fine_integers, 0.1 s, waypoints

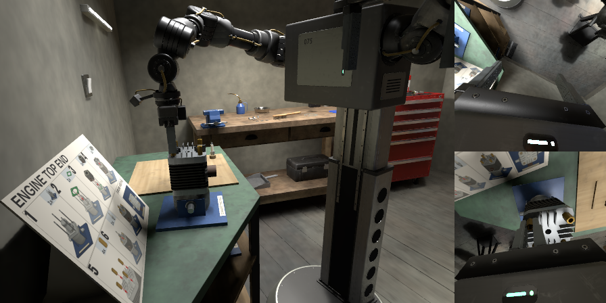R 621 -83 223, 0 0 -100, -37 -93 0, 12. L 485 407 427, 0 0 -100, 0 100 0, 110. Base. Camera 848 605 425, -48 -83 -30, -86 51 -4
62145,-8259,22294,-30828,5915,-24,1201,48512,40702,42730,11,31401,15,11000,0,0,0

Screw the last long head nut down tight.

62167,-8259,22359,-25132,18842,-39,1,48450,40737,42742,11,31398,13,11000,0,1,-1
